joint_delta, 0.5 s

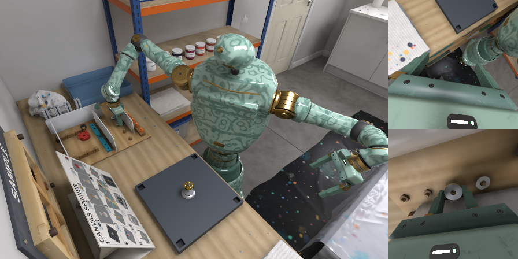R joints 57 117 -87 112 112 -61 38, 213 -586 40, -1 0 -100, -48 -88 0, 41. L joints -24 80 60 110 163 -122 -10, 361 411 274, 15 -54 -83, -96 -27 1, 110. Torso joints 288. Base. Camera 977 171 934, -68 -26 -68, -39 92 4

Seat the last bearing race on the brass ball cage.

R484569653541628352529494 L500501497499498503497500 T501 B500500500
